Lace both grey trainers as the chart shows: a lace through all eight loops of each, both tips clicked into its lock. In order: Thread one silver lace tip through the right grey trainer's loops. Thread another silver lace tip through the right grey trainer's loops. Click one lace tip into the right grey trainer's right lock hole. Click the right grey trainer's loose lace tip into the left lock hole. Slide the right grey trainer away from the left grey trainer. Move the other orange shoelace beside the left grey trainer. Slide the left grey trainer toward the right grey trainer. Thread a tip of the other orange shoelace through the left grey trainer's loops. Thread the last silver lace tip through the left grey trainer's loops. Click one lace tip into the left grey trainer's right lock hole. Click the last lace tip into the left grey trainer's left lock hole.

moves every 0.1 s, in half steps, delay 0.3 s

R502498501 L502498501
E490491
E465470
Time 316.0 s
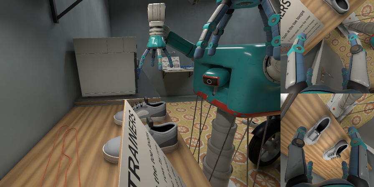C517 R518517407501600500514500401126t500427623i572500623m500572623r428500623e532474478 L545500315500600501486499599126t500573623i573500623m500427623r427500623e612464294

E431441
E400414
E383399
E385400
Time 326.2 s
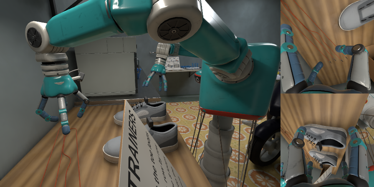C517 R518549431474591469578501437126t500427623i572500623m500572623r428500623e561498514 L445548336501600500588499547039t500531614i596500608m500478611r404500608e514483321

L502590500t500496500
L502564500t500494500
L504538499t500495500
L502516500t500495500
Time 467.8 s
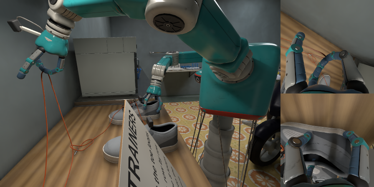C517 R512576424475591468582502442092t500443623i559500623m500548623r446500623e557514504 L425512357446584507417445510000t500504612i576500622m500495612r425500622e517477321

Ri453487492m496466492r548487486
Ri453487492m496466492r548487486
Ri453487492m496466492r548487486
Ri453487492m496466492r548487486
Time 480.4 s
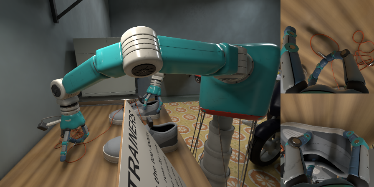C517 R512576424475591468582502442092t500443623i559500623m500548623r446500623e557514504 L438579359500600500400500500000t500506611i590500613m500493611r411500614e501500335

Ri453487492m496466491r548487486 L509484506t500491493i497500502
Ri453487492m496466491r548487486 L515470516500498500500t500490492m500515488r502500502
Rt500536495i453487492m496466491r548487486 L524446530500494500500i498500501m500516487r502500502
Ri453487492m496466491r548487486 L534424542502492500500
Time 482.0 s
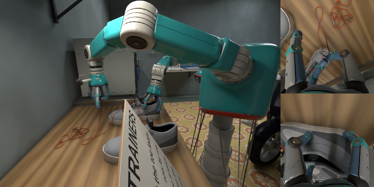C517 R512576424475591468582502442091t500443623i559500623m500548623r446500623e557514504 L453553406502600500401502484000t500506611i580500620m500493611r420500620e500485354

Ri453488492m495466491r548487486 L547530557522490466500t500483483m500525473r502500501e491536523
Ri453488492m495466491r548487486 L552532525527488471500
Ri453488492m495466491r548487486 L555532493527484479500
Ri453488492m495466491r548487486 L553532473526482485500i498500501r502500501
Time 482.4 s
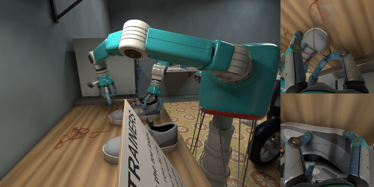C517 R512576424475591468582502442092t500443623i559500623m500548623r446500623e557514504 L461559425523597513405525480000t500506611i578500621m500493612r423500621e497493366

Ri453488492m495466491r548487486 L546526467520486492500
Ri453488492m495466491r548487486 L535520473513492497500
Ri453488492m495466491r548487486 L520514482509496498500
Ri453488492m495466491r548487486 L511508486504498499500
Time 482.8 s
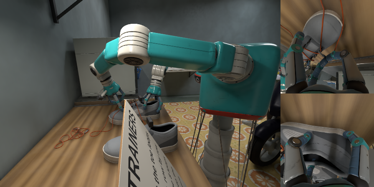C517 R512576424475591468582502442092t500443623i559500623m500548623r446500623e557514504 L472566421531589532412540475000t500506611i576500622m500493611r424500622e498496350

Ri453488492m495466491r548487486 L506502493
Ri453488492m495466491r548487486
Ri453488492m495466491r548487486
Ri453488492m495466491r548487486
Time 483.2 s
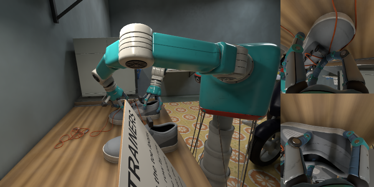C517 R512576424475591468582502442091t500443623i559500623m500548623r446500623e557514504 L474568419531588537412541475000t500506611i576500622m500493611r424500622e499497345

Ri453488492m495466491r548487486 L502498498
Ri453488492m495466491r548487486 L506502493
Ri453488492m495466491r548487486 L506504489
Ri453488492m495466491r548487486 L509504486498500500500
Ri453488492m495466491r548487486 L509504486496502499500
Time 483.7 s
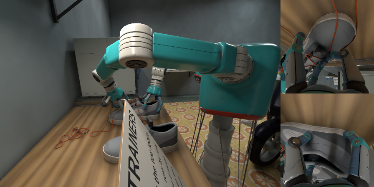C517 R512576424475591468582502442091t500443623i559500623m500548623r446500623e557514504 L475568419531588536412541475000t500506611i576500622m500493611r424500622e499497345

Ri453488492m495466491r548487486 L509504488
Ri453488492m495466491r548487486 L508502490
Ri453488492m495466491r548487486 L504498489
Ri453488492m495466491r548487486 L502496492496504499500
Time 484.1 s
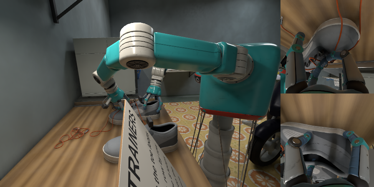C517 R512576424475591468582502442092t500443623i559500623m500548623r446500623e557514504 L476570416532588535412541475000t500506611i576500622m500493611r424500622e499497343

Rt500538494i453488492m495466491r548487486 L501496494486510497500
Rt500536494i453488492m495466491r548487486 L501496496480514496500
Rt500537494i453488492m495466491r548487486 L503498497478514495500
Ri453488492m495466491r548487486 L505500497478514495500
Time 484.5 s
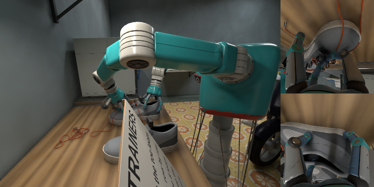C517 R512576424475592468582503443091t500443623i559500623m500548623r446500623e557514504 L477570414534589530412541477000t500506611i576500622m500493611r425500622e499496344

Ri453488492m495466491r548487486
Ri453488492m495466491r548487486 L502498498496504499500
Ri453488492m495466491r548487486
Ri453488492m495466491r548487486
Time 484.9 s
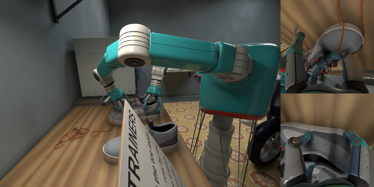C517 R512576424475591468582502443091t500443623i559500623m500548623r446500623e557514504 L477570413539591515411541479000t500506611i576500622m500493611r425500622e497496351

Ri453488492m495466491r548487486
Ri453488492m495466491r548487486
Ri453488492m495466491r548487486 Lm500525474
Ri453488492m495466491r548487486 L502498502498500500500t500489489i506500497m500518483r494500497
Ri453488492m495466491r548487486 L502498502498502500500t500500496i512500494m500505494r488500494
Ri453488492m495466491r548487486 L502498502t500507499i519500488m500495499r485500491
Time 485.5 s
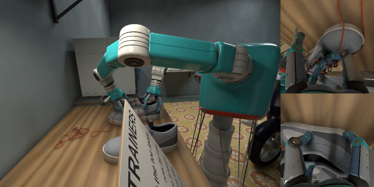C517 R512576424475591468582502443091t500443623i559500623m500548623r446500623e557514504 L477570413539591514411541479000t500506611i576500622m500493611r425500622e497496352

Ri453488492m495466491r548487486 L500498502t500507500i514500490m500493500r489500493
Ri453488492m495466491r548487486 L499498506t500507502i509500493m500492502r494500495
Ri453488492m495466491r548487486 L499498512t500502501m500496501
Ri453488492m495466491r548487486 L499500512r497500497
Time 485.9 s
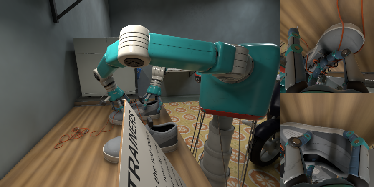C517 R512576424475591468582502443091t500443623i559500623m500548623r446500623e557514504 L477571414539591513411541480004t500510610i590500614m500492609r411500615e497496353

Ri453488492m495466491r548487486 L498500510r496500497
Ri453488492m495466491r548487486 L499498506r496500497
Ri453488492m495466491r548487486 Li501500499
Ri453488492m495466491r548487486 Lr497500497
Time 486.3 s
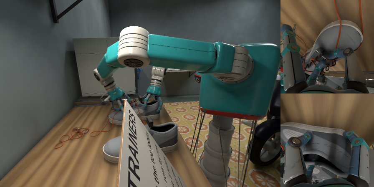C517 R512576424475591468582502443091t500443623i559500623m500548623r446500623e557514505 L477571416539591513411541480013t500513611i596500609m500487611r410500614e497497355

Ri453488492m495466491r548487486 Lr497500497
Ri453488492m495466491r548487486 Lr497500497
Ri453488492m495466491r548487486
Ri453488492m495466491r548487486 Lt500495500m500505500
Ri453488492m495466491r548487486
Ri453488492m495466491r548487486 Lt500495500m500505500
Ri453488492m495466491r548487486 Lt500495500m500505500
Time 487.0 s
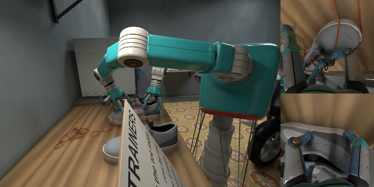C517 R512576424475591468582502443091t500443623i559500623m500548623r446500623e557514505 L476571416539591513411541480013t500513611i595500610m500487611r407500612e497497356

Ri453488492m495466491r548487486 Lt500495500m500505500
Ri453488492m495466491r548487486 Lt500495500m500505500
Ri453488492m495466491r548487486 Lt500494499m500507501
Ri453488492m495466491r548487486 Lt500498498m500503498
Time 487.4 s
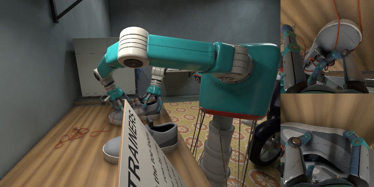C517 R512576424475591468582502443091t500443623i559500623m500548623r446500623e557514505 L476571416539591513411541480001t500506612i595500610m500492612r407500612e497497356

Ri453488492m495466491r548487486 Lt500489491i499500500m500515488r498500498
Ri453488492m495466491r548487486 Lt500482484i497500502m500524476r501500500
Ri453488492m495466491r548487486 Lt500480480i495500504m500527469r503500503
Ri453488492m495466491r548487486 L502498498t500483482i495500504m500525472r504500503
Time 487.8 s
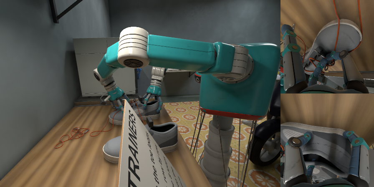C517 R512576424475591468582502443091t500443623i559500623m500548623r446500623e557514505 L476571416539591513411541480000t500505614i595500610m500493614r407500611e497497356

Ri453488492m495466491r548487486 L503496495t500483483i497500502r504500503
Ri453488492m495466491r548487486 L502496490i498500501
Ri453488492m495466491r548487486 L503496488i498500501r504500502
Ri453488492m495466491r548487486 L504496489r502500501
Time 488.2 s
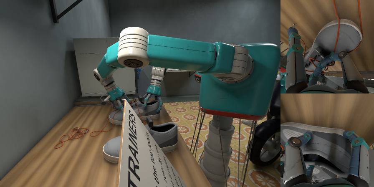C517 R512576424475591468582502443091t500443623i559500623m500548623r446500623e557514505 L477571416539591513411541480000t500501611i587500616m500496611r412500615e497497355

Rt500538494i453488492m495466491r548487486 L504496489r502500501
Ri453488492m495466491r548487486 Lt500484484i503500498m500524475r505500503
Rt500539493i453488492m495466491r548487486 Lm500525473
Ri453488492m495466491r548487486 Lt500483482m500526471
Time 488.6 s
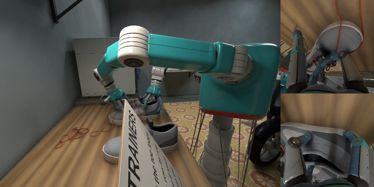C517 R512576424475591468582502443091t500443623i559500623m500548623r446500623e557514504 L477570414539591513411541480000t500502611i581500620m500495612r416500618e497497353

Ri453488492m495466491r548487486
Rt500538493i453488492m495466491r548487486
Ri453488492m495466491r548487486
Ri453488492m495466491r548487486
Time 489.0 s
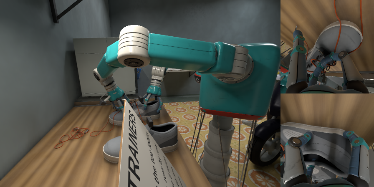C517 R512577423475591468583503444091t500443623i559500623m500548623r446500623e557514504 L477570414539591513411541480000t500502611i582500620m500495612r420500620e497496353

Rt500538494i453488492m495466491r548487486
Ri453488492m495466491r548487486
Rt500537494i453488492m495466491r548487486 Li504500498m500526472
Ri453488492m495466491r548487486 L503498497500502502500t500487486i506500496m500521478r497500498
Ri453488492m495466491r548487486 L503498497502504502500t500499495m500508491r491500495
Ri453488492m495466491r548487486 L498490498500504500500t500509499i508500494m500495498r488500492
Rt500538493i453488492m495466491r548487486 L492480498492502498500t500510501m500491500r490500493
Rt500538494i453488492m495466491r548487486 L492480498492500498500t500510502i506500495m500490501r492500494
Rt500537494i453488492m495466491r548488486 Lt500505501i506500495r494500494
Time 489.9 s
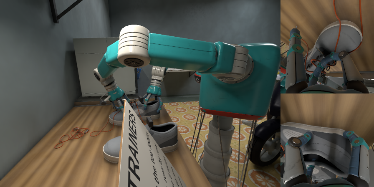C517 R512576423475591468583503444091t500443623i559500623m500548623r446500623e557514504 L477570414538591512410540482000t500504610i587500616m500496611r415500617e497496353

Ri453488492m495466491r548488486 Lt500501500m500498500
Ri453488492m495466491r548488486
Ri453488492m495466491r548488486 Lm500501500r497500497
Ri453488492m495466491r548488486 Lr497500497
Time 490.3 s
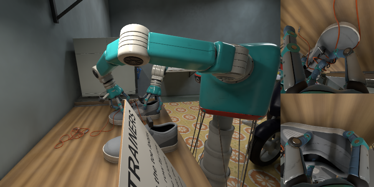C517 R512576424475591468582502443091t500443623i559500623m500548623r446500623e557514504 L476568414540591509411541480015t500514611i594500610m500486611r406500610e497496355

Ri453488492m495466491r548488486 L502498498
Ri453488492m495466491r548488486 L506500481510498502500
Ri453488492m495466491r548488486 L513502458523498505500
Rt500538493i453488492m495466491r548488486 L516508463525498505500
Rt500537494i453488492m495466491r548488486 L513516488520500504500
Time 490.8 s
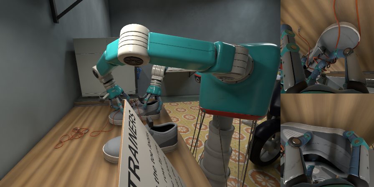C517 R512576424475591467582502443091t500443623i558500623m500548623r446500623e557514505 L476568413539591511411541481013t500513611i596500609m500487611r407500612e497495352

Rt500535495i453488492m495466491r548488486 L507514506510500502500
Rt500537494i453488492m495466491r548488486 L503506503
Ri453488492m495466491r548488486 L502498498
Ri453488492m495466491r548488486
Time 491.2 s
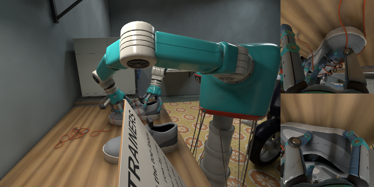C517 R512576423475591468582502443091t500443623i558500623m500548623r446500623e557514505 L478571409536590524409540486013t500513611i596500609m500487611r408500612e500496342

Ri453488492m495466491r548488486
Ri453488492m495466491r548488486
Ri453488492m495466491r548488486
Ri453488492m495466491r548488486 L500496502
Ri453488492m495466491r548488486 L497496503t500497500m500502500
Ri453488492m495466491r548488486 Lt500495500m500505500
Ri453488492m495466491r548488486 Lt500495500
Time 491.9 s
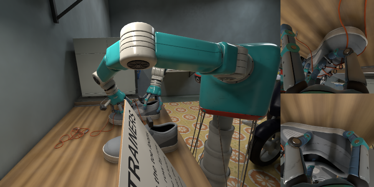C517 R512576423475591468582502443091t500443623i559500623m500548623r446500623e557514505 L479571409536590525409540486013t500513611i596500609m500487611r408500612e500497342

Ri453488492m495466491r548488486 L502496500t500495500m500505500
Ri453488492m495466491r548488486 Lt500495500m500505500
Ri453488492m495466491r548488486 Lt500495500m500501500
Ri453488492m495466491r548488486 Lt500494496i499500500m500509494r497500497
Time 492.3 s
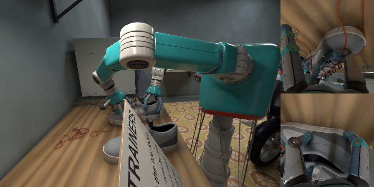C517 R512576423475591468582502443091t500443623i559500623m500548623r446500623e557514505 L478571409536590525409540486005t500509611i596500609m500491611r408500612e500497342

Ri453488492m495466491r548488486 Li498500501m500508495r498500498
Ri453488492m495466491r548488486 Li498500502r498500499
Ri453488492m495466491r548488486 Li498500502
Ri453488492m495466491r548488486 Lt500496497i497500503r499500499
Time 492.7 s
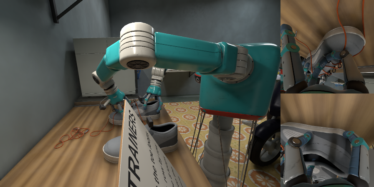C517 R512576423475591468582502443091t500443623i559500623m500548623r446500623e557514505 L478571409536590525409540486000t500506612i596500609m500492612r408500612e500497342

Ri453488492m495466491r548488486 Li496500503r501500500
Ri453488492m495466491r548488486 Lr503500502
Ri453488492m495466491r548488486 Lr504500503
Ri453488492m495466491r548488486 L504500493i498500502
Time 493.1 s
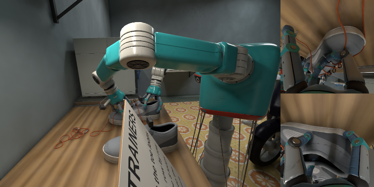C517 R512576423475591468582502443091t500443623i559500623m500548623r446500623e557514505 L478571409536590525409540486000t500506612i593500611m500493611r407500611e500497342

Ri453488492m495466491r548488486 L505500485
Ri453488493m495466491r548488486 L507496479500500502500
Ri453488492m495466491r548488486 L507490479497498503500t500495496i501500499m500508494r501500501
Ri453488492m495466491r548488486 L508480473492500507500t500495496r502500501
